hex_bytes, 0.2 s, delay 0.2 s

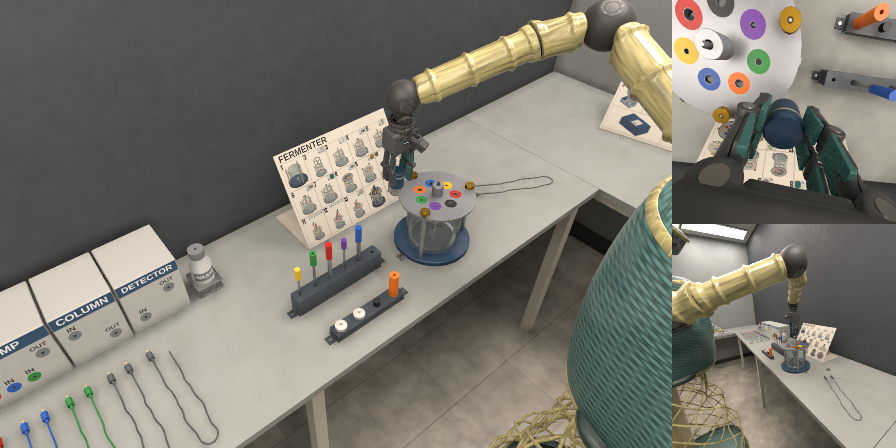R 142 853 1117, -1 100 1, -88 0 -48, 40. Base. Camera 1112, -2 68 73, 100 3 0

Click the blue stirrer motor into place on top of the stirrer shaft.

88564874E800800800BB2800800800
